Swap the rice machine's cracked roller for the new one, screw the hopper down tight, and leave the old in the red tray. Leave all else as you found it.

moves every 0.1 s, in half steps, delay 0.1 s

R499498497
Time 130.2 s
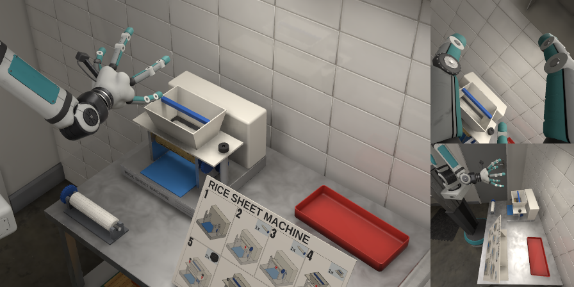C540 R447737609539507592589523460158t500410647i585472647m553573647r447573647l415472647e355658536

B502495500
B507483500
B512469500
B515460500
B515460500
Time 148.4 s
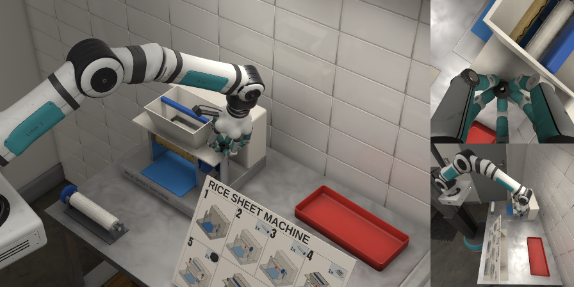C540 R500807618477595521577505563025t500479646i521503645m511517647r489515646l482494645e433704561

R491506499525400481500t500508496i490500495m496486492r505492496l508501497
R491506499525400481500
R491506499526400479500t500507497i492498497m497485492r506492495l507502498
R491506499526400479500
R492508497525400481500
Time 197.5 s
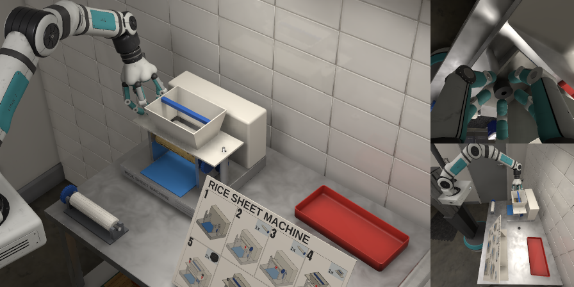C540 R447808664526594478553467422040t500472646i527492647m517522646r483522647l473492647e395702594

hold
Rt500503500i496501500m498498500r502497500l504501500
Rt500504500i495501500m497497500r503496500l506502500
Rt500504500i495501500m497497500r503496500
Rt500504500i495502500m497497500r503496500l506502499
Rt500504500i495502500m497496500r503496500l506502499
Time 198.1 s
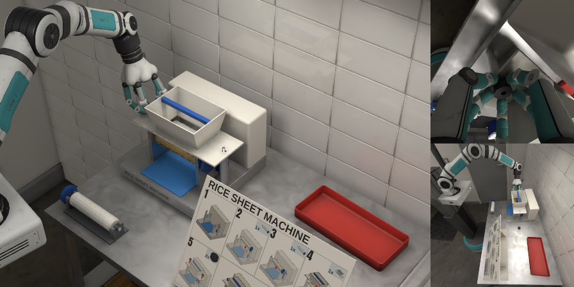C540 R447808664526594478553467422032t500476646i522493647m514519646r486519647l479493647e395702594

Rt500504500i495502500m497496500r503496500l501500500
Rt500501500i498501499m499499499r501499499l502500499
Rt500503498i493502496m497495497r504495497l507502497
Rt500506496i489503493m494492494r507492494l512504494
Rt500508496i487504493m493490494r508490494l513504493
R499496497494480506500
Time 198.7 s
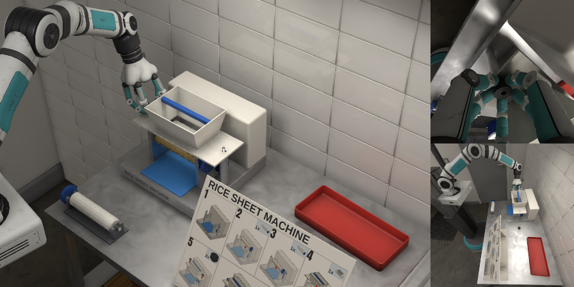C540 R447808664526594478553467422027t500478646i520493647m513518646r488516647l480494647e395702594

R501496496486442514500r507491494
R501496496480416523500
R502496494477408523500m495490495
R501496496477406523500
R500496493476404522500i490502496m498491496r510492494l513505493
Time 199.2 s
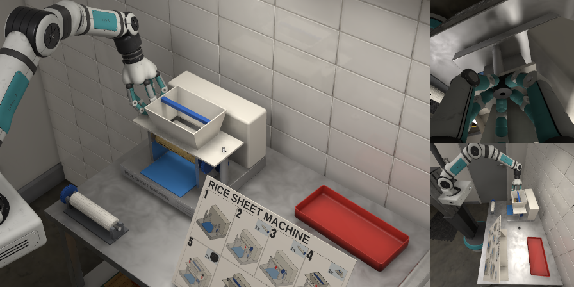C540 R447808664524595479589470467027t500477646i519495646m510518646r486516647l480493647e395702593

R501498491474402521500i492500497m500490497
R502498489472400520500i494499498m501491497l514505492
R501498491472398520500i491503496m496491496r510489493
R500500493472398520500m493493496r508490494l512506493
R500500493472400520500r507490494
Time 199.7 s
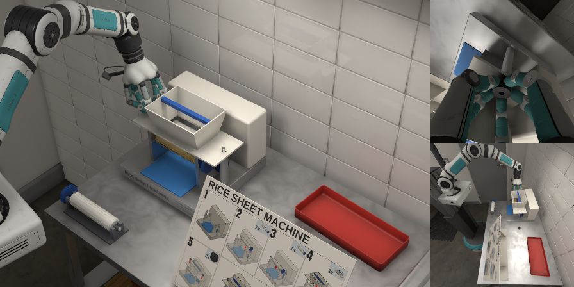C540 R447808664524595480581492558025t500480646i519493646m512516645r487517647l481492647e395701593

R502500494472402520500m495492496r508491494
R502500494472402520500
R502502494472402520500i488502495m497492497l512508493
R502502494472402520500
R502502494472400520500i486502493r508494495l511509493
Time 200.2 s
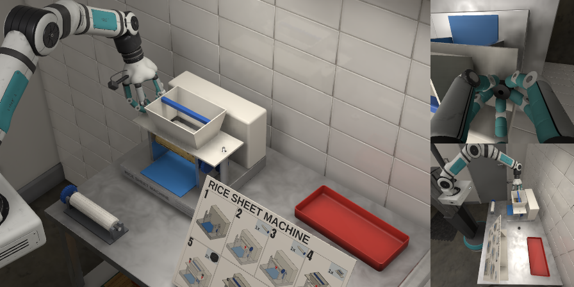C540 R447808664524595480490523597024t500479646i519494646m510516644r486515646l480491647e395701593

R502502494472400520500
R502502494472402520500t500508496r507495497
R502504494472402520500
R502504494474402521500
R500504493473402523500i485502492r506496498l509508495
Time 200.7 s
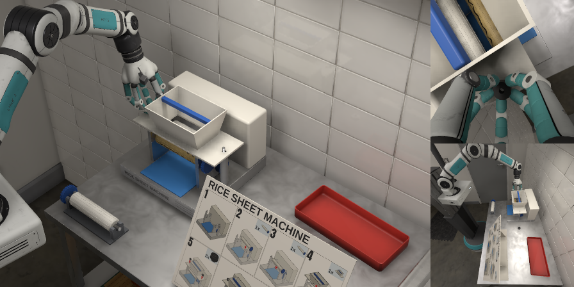C540 R447807664524595480418531549024t500479646i520494647m512516645r487515645l481492647e395701593

R500504493472400520500
R500504493472400520500
R500506493474402521500i484503491m494491495l507508496
R500506493474402521500t501506497i484504491r505494498
R500506493472402520500
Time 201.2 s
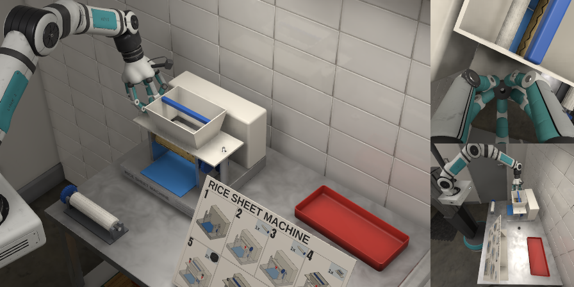C540 R447807664524595480411513456025t500480645i519493646m512517646r488517645l482493645e395701593

R500508493472406520500t501506497i485505491m494489493r505492497l507506497
R501508491481438514500
R499510490t501504498i488505493m493489493r507491495
Rt501504498i491503495m494493496r507492495l506505497
Rt501505498i490504495m494495497r508491494l508505497
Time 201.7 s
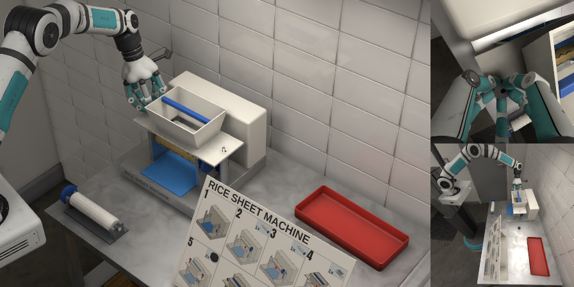C540 R447806664524595480457492410023t500481645i515494644m511514644r486517647l481494646e395701593

Rt501504498i492503496m495496498r506492496l506504498
Rt500501499i497501498m498499499r502497498l502502499
R499512490500504500500t500499500i501500500m500501500r500501500l499500500
R501510491500506500500r500501500
R500510493499510497500t500499500i501500500m501502500r499501500l499500500
R497506493506538487500t500499500i502500501r499501500l499500500
R492500497514572476500t500497500i504499501m502504501r498502500l497499500
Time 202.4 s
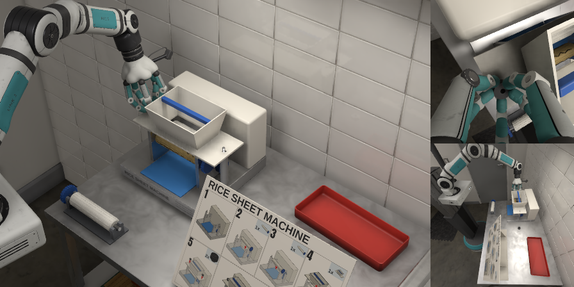C540 R447807664525595479453493412025t500480645i515494643m512513643r485518647l480493646e395701593

R491496499519588472500t500495500i506499501m503506502r498503500l495499500
R493494500523592472500i506499501m502507502
R497494498526592472500i503499500m501504501l498500500
R499496497528594473500i503499501m501502501r499502500l498499501
R499498497529594474500t500499501i503499501m501502501r500502499
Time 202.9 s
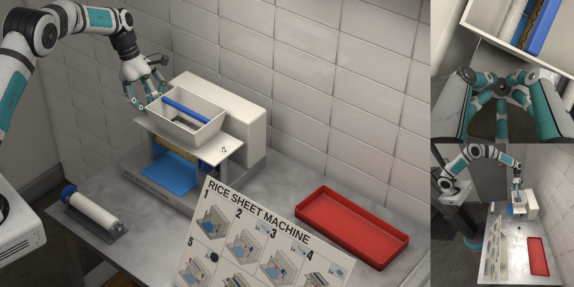C540 R446806664529592475407522472035t500474645i522492645m515520645r483521647l475492646e393703595

R499498497529594474500t500498501i504499501
R499498497529594474500i503500501m501502501l499500500
R499498497531596472500
R499498497531596472500i502500501
R499498497531594475500
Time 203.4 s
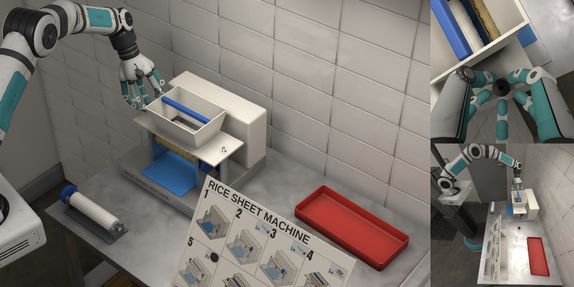C540 R446806664530592474431539561039t500472646i525492646m516522646r483523646l474491646e393703595

R499498497531594475500
R501498496531594472500
R498498496531594472500
R498498496531594475500
R499498497531596475500
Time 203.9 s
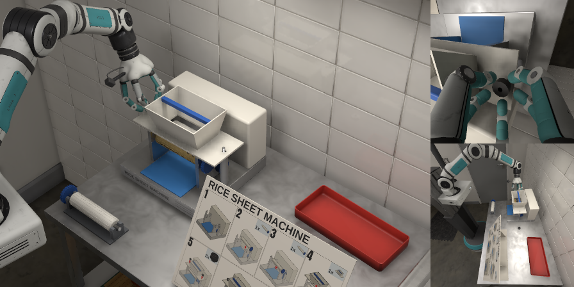C540 R446806664530592474517521596040t500472646i527491646m516522646r483523646l474491646e393703595

R502498497529596474500
R501498496529594474500
R499496497531594472500
R499496497531594472500
R498498496532594473500
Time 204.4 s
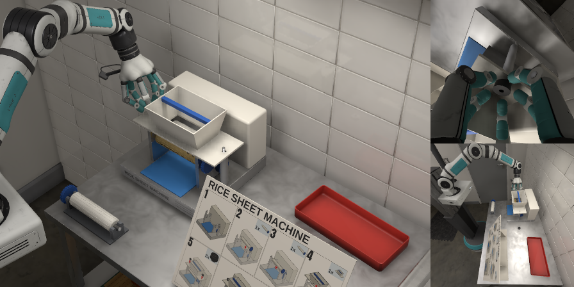C540 R446806664529592474588485545040t500472646i527491646m516522646r483523646l474491646e393703595

R501500496531596475500
R503502495533598476500
R504506493534600477500
R504506491535600480500
R503506492528580483500
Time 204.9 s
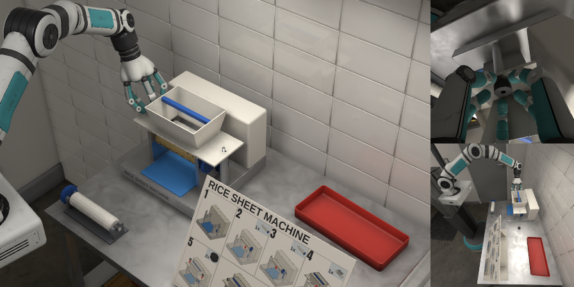C540 R447807664528593475579464451040t500472646i527491646m516522646r483523646l474491646e394703595

R501502496514542490500
hold
hold
hold
Rt500502500i497501500m499499500r502498500l503501500
Rt500504500i496501500m498497500r503496500l504502500
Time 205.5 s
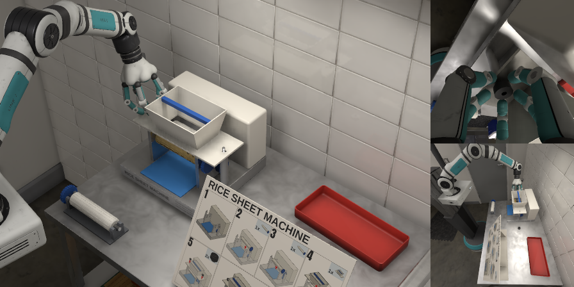C540 R447808663526594477552466422040t500472646i527491646m516522646r483523646l474491646e395702594

Ri496501500l504502500
Rt500504500i495501500m498497500r503496500l505502500
Rt500504500i496501500m498497500r503496500l505501500
Rt500504500i495502500m498497500r503496500l505501500
Rt500499500i500501500m500501500r503496500l501500500
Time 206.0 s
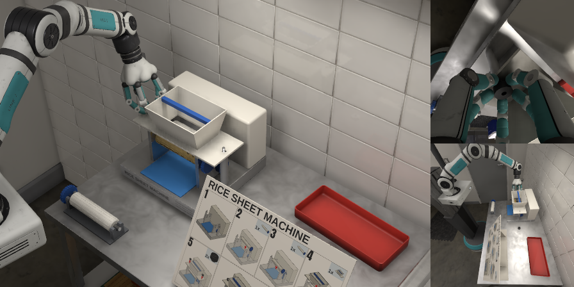C540 R447808663526594477553466422030t500477646i522493647m514519646r487518647l479494647e395702594

Rt500501500i497501499m498498499r501498499l503501499
Rt500505498i492502496m496494497r504494496l508502496
Rt500509496i487504494m493490495r506491494l512503494
R501498496497482505500i487504493m493490494
R501496496487444515500i488504494l511503494
R501496496480416523500m495490495r507492494
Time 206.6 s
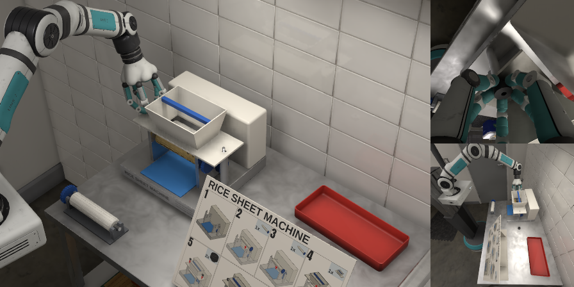C540 R447808663525594478569467435026t500478646i520494646m512518646r488516646l481494647e395702594

R501496496477406523500
R501496496477404523500i489502495m497490496l511504494
R500496493474402524500
R500498493473400523500t500507497i491500496m500491497r509493494l511505494
R499498494474400521500i489500496r510492494l512505494
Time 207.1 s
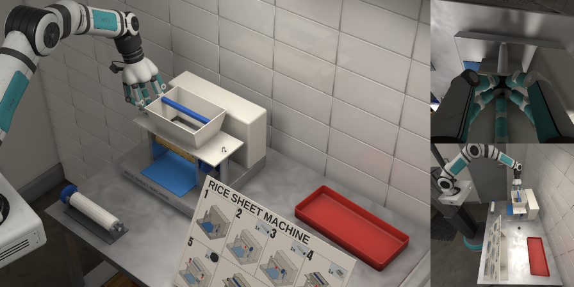C540 R447808664524595480597479514026t500479646i520494646m510518645r486516646l481493647e395701593

R499498494474402521500m499491497l512505493
R499498494472402520500r510492494l513505493
R499500494472402520500l513505492
R499500494472402520500
R500500493472402520500
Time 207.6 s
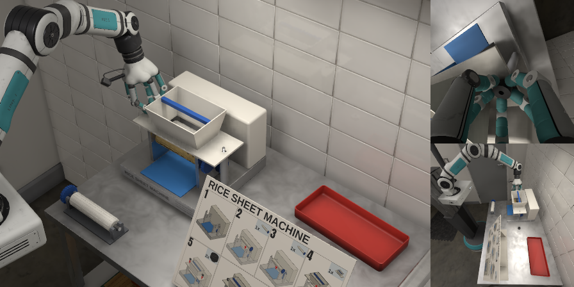C540 R448808664524595480546507589024t500479646i520493646m511516645r488516646l480494647e395701593

R500502493471402522500t500507496m499494498r508493495l514504492
R498502492471402522500
R498502492474400521500
R498502492474400521500t500508496i488503494r507495497
R498502492472402520500
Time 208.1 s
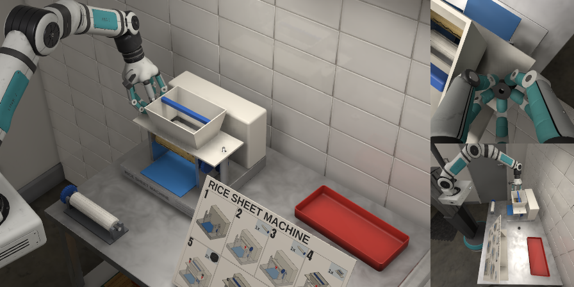C540 R447807664523595481453528583024t500478647i520492647m512516644r489515645l481494647e395701593

R498502492472402520500
R501504491472402520500
R501504491474402521500t500509496i487503493m498494499r506496498l512503494
R499504490472400520500
R501504491472400520500
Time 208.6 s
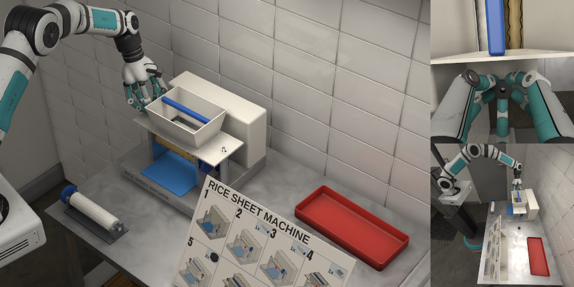C540 R447807664524595481403525503025t500479646i521492648m513517646r489515645l482494645e395701593

R501506491471402522500i486505492m497492496
R501506491471402522500
R501506491474402521500m496492495r504493497l510502496
R502506489475406519500
R502506489482440512500t500506497i487505492m495490494r505492496l509502496
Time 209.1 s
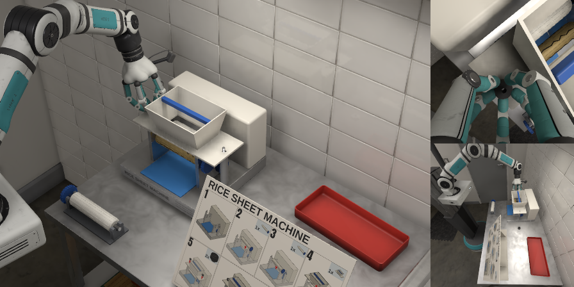C540 R447807664523595480440498420025t500481645i520492647m514517647r489517646l483494645e395701593

R501508491492478504500
hold
hold
R501506491498504499500t500504498i490504495m496493496r505493496l508502497
Rt500502499i496502498m498497499r502497499l503501499
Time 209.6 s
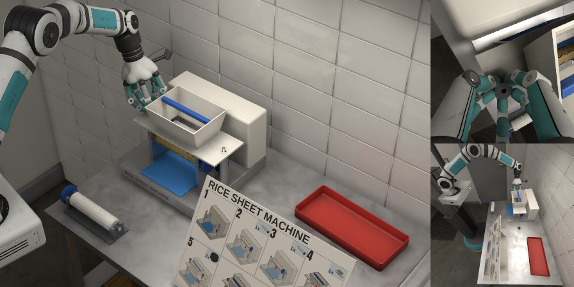C540 R447807664524595480456492410025t500481645i520492646m514517646r489517646l483494645e395701593

R503506492498504496500t500499500i501500500m500501500r500501500l500500501
R501504491499512494500l499500500
R499500494506542484500t500499500i501500500m501501500r499501500
R497496498512574475500t500499500l499499500
R494492498519588472500t500498500i502500500m502502500r498502500l498499500
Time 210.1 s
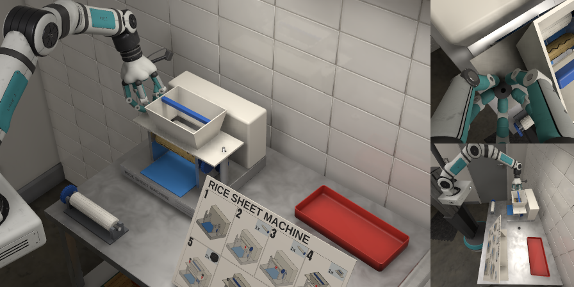C540 R447807664527593477431502428029t500478646i522492647m515518647r488518647l480494645e394702594

R496490499523592472500t500495500i504499500m502504500r497504500l495497500
R496492499526592472500t500495500i504499500r497504500l494498501
R498496499528592473500i503500500
R499498497529594474500i502500500
R499498497529596474500r499501500
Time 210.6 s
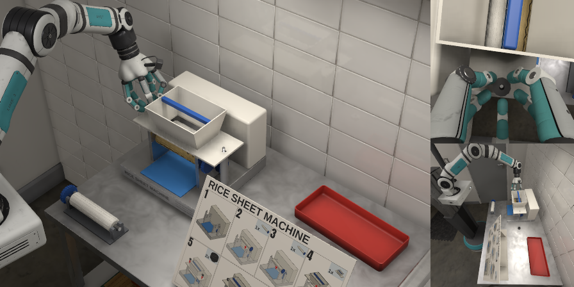C540 R446805664529592475405531501039t500472646i526491647m516522647r485522647l474492646e393703595

R498498496529596474500t500500501
R498498496529594474500
R499498497531594472500
R499498497531594472500
R499498497531594475500
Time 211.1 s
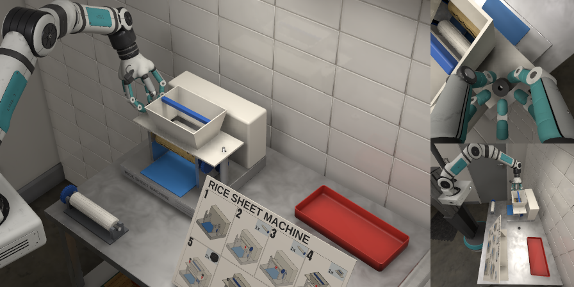C540 R446805664530592474464536586040t500472647i526491647m517522647r484523647l474492646e393703595

R501498496531594475500
R501498496529596474500
R499498497529596474500
R499498497531594472500
R499498497531594472500
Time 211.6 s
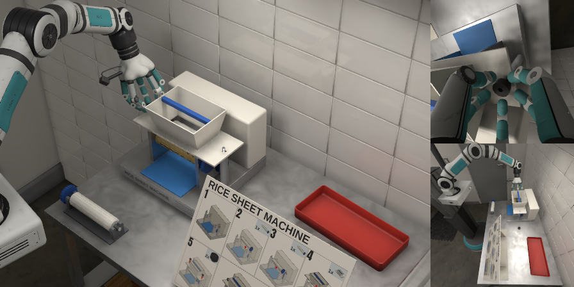C540 R446806664529592474546510588040t500472647i526491647m517522647r484523647l474492646e393703595

R499498497531594475500
R501498496531594475500
R501496496531596472500
R499496497531596472500
R499500497531596475500
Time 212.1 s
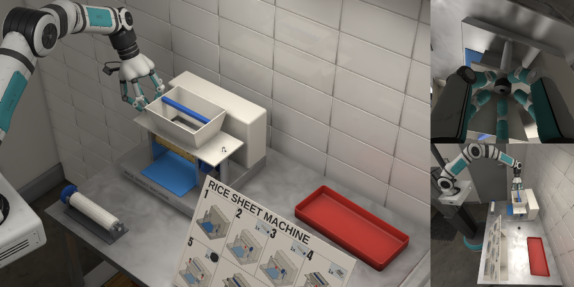C540 R446805664530592474595474516040t500472647i526491647m517522647r484523647l474492646e393703595

R502504494534598477500
R506506492534598477500
R506506492533600479500
R502506494527578485500
R501502496513536492500
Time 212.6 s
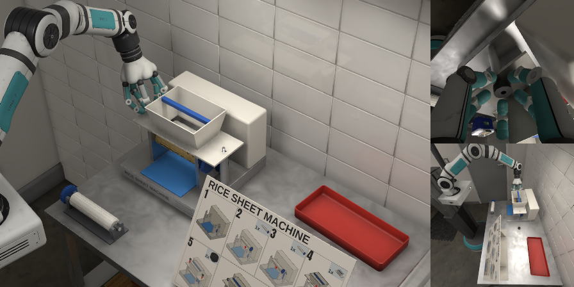C540 R447807663526594477560465428040t500472647i526491647m517522647r484523647l474492646e394702594

R499498497504508498500
R499496497
hold
hold
Rt500503500i498501500m498498500r501498500l501500501
Rt500506500i495502500m496496500r503496500l504501501
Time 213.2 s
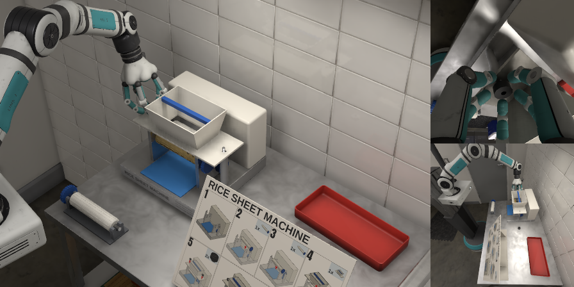C540 R447808663526594478553467422040t500472647i526491647m517522647r484523647l474492646e395702594

Rm497496500
Rt500506500i495502500m497495500r503496500l506502500
Rt500501500i495502500m497495500r503496500l506502500
Ri495502500m499499499r503496500l506502499
Rt500500499i500500499r503495500l502501499
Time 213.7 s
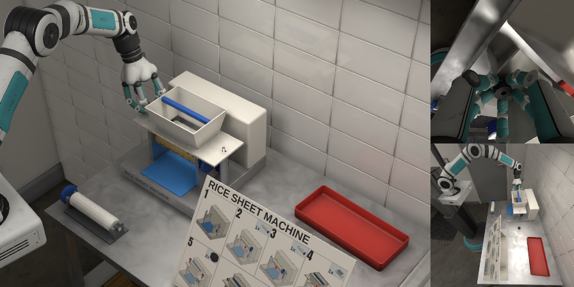C540 R447808664526594478553467422029t500478648i521493647m513518648r487518647l479493647e395702594

Rt500506498i495502497m496494497r502497498l505502497
Rt500509496i490503494m493490495r504494495l510503495
Rt500508497i490503496m494491496r504495496l509503496
R499498497499494502500t500506498i492503497m495493497r503496497l507502497
R501498496491460511500i493503497
R502498494482426519500i493502497
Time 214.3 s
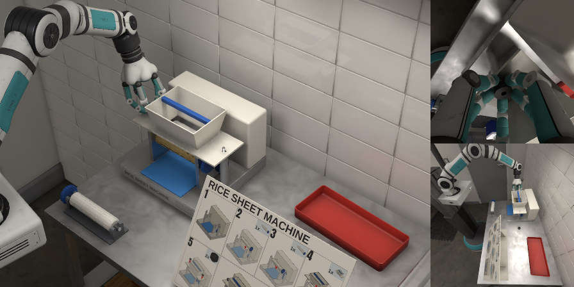C540 R447808664526594478558467426027t500479647i520494647m512518647r488517646l480494647e395702594

R502498494477408523500t500506497m497491496r505495497
R500498493474404524500t500507497i492501497l509503496
R500498493474402524500i492501497m497491496r507494496l510504495
R500498493474402524500t500508496i491501496m497491496
R500500493474402521500r508493495
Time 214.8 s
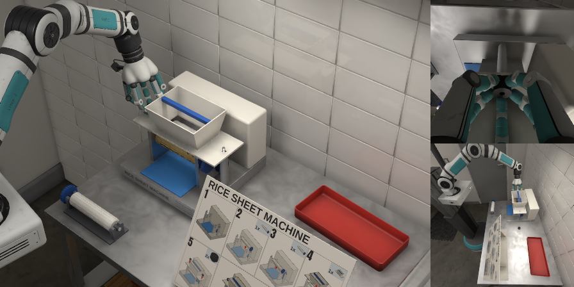C540 R447807664524595480597477506026t500478647i520494646m511517647r487517647l480493648e395701593

R500500493474402521500l510505494
R500500493473402523500m498491497
R500502493473402523500
R500502493474400521500
R500502493472400520500
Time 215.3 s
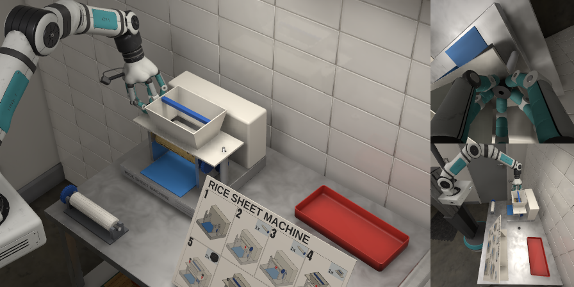C540 R447807664523595480552505585025t500479647i520494646m510517646r487516646l480493648e395701593

R500502493472402520500i491500497m499491497r507495496l511506494
R500502493472402520500
R500502493472402520500i490500496m500492498r507496497
R498502492471402522500
R498504492471402522500i490502495r505497498
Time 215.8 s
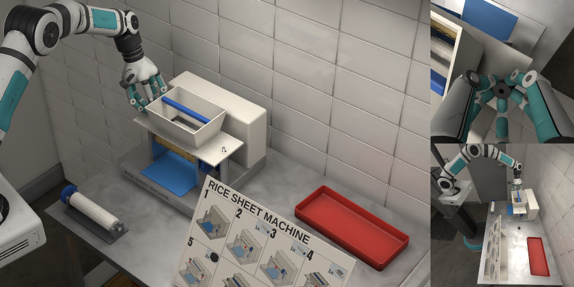C540 R447807664524595480460528587024t500478647i520492647m512516646r489515645l480494647e395701593

R501504491472400520500
R499504490474400521500i490504495l511504494
R499506490474402521500
R501506491472402520500m497491497r503496499l510503495
R499506490472402520500
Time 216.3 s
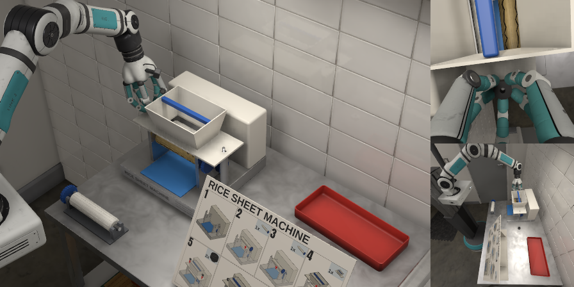C540 R447807664524595481404526510025t500479647i520492647m513517647r490516644l482494646e395700593

R499506490472402520500i489505494m497490496
R501506491471402522500
R501508491471402522500
R502508489474402521500i490505495m496490495r503494498l509503496
R502508489479424517500
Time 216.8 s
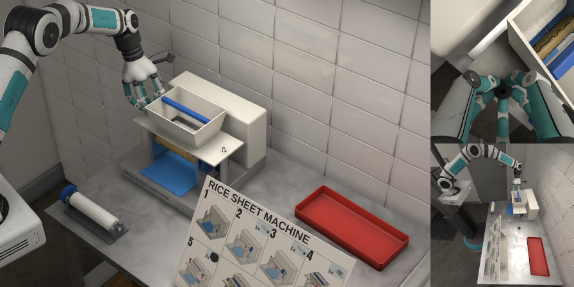C540 R447807664524595480435500424025t500481646i520493647m513517648r489517646l482494645e395701593

R502508489487464508500
R502508489496490502500
hold
Rt500505498i490505495r504493497l508503497
R502508489497502498500t500502499i495502497m498495497r502497498l504502498
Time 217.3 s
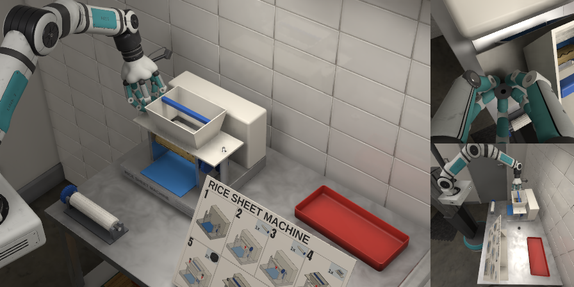C540 R447806664523595481457492410025t500481646i520493647m513517648r489517646l482494645e395701593

R502506489497504498500t500501500i499500500m500501500r501500500l501500500
R502506489498506499500t500499500i501500500r500501500l499500500
R502506489499506497500i501500500m501501500r500501500
R500502493502524489500t500499500r499501500
R495496497509560479500t500499500i501500500m501501500l499500500
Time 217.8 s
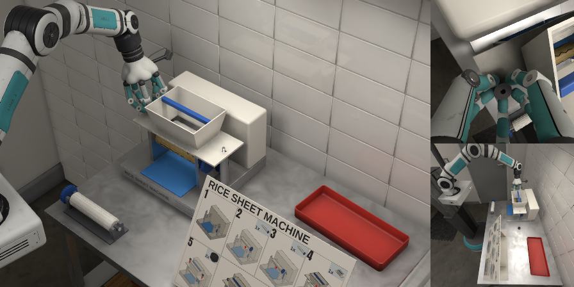C540 R447807664525594479449494414029t500478646i522492647m514519648r488519646l480493646e395701593

R493492500516584472500t500495500i505499500m503504500r497504500l496499500
R494492501520590470500t500493499i506499499m504505499r496504500l493498500
R494492501524592471500t500494500i504499499m502504499l494498501
R497494501528594473500t500498500m501502499l497499501
R499496497529594474500
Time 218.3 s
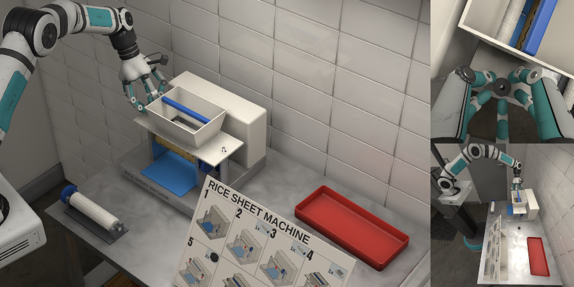C540 R446805664529592474405526484040t500471646i527491646m517523647r484523646l474491646e393703595

R501498496529594474500
R499498497531596472500
R498498496531596472500
R498498496531594472500
R499498497531594475500
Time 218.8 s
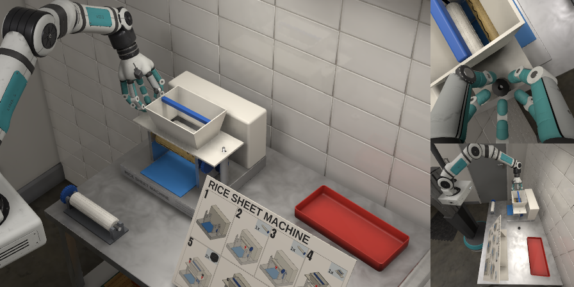C540 R446805664530592474433539563040t500472646i527491646m517523647r484523646l474491647e393703595

R499498497531596475500
R501498496529596474500
R502502494531596475500
R503504495533596476500
R504506493533598479500
